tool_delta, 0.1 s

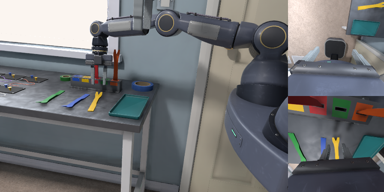R -181 279 947, 1 98 -21, 100 0 5, 38. L -1 15 585, 0 100 0, 18 0 98, 110. Camera 344, 2 33 94, 100 -7 0

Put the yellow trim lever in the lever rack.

R500500505500500501500 L500500500500500500500
